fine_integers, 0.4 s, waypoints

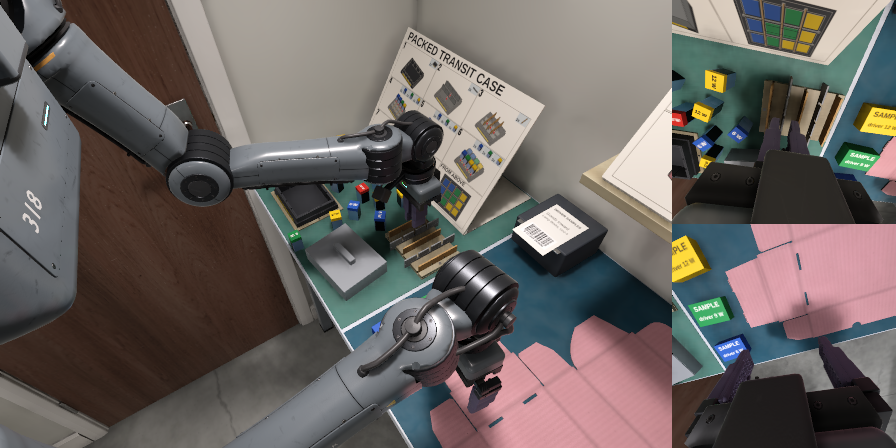R 414 -168 134, 0 0 -100, 0 -100 0, 94. L 528 159 73, 0 0 -100, 11 -99 0, 14. Base. Camera 239 -351 739, 15 64 -75, 92 -37 -13
41408,-16787,13414,-31413,0,-2,9400,52831,15861,7288,-31342,-1761,47,1438,0,0,0

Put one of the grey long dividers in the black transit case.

41405,-16808,13390,-31416,-1,0,9400,52729,15823,3230,-31345,-1767,65,1438,-2,-20,-2
